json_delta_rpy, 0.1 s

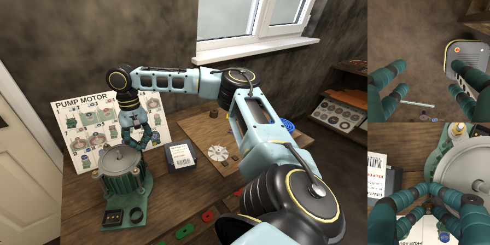R 473 -262 188, -15 6 -99, 40 92 -1, 0, tips 18 -7 130, 19 7 131, -19 12 131, -19 -13 131. L 303 400 241, 0 0 -100, 0 -100 0, 56, tips 19 36 131, 19 -36 131, -19 -37 131, -19 36 131. Base. Head -49 37. Camera 109 -65 575, 52 -60 -61, -76 -65 0

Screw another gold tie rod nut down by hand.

{"right": {"position": {"x": 3.3, "y": 1.8, "z": -0.1}, "rotation": {"roll": 0.1, "pitch": -0.1, "yaw": -12.3}}}
